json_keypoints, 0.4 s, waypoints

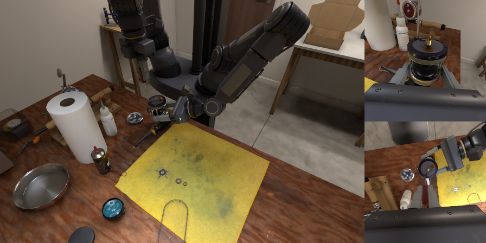R 441 68 239, -2 8 -100, 7 99 8, 11. L 413 99 72, 30 -89 -34, -95 -32 0, 69. Base. Camera 863 514 594, -60 -41 -69, -56 83 0
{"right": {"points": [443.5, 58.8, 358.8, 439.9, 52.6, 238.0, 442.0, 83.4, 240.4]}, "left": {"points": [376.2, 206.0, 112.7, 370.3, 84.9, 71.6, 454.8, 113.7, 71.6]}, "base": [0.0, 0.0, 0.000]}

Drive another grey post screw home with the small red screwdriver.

{"right": {"points": [443.2, 59.1, 363.2, 436.5, 59.3, 243.0, 443.7, 77.9, 244.3]}, "left": {"points": [375.8, 206.1, 113.5, 374.7, 86.3, 73.0, 449.9, 111.8, 73.4]}}
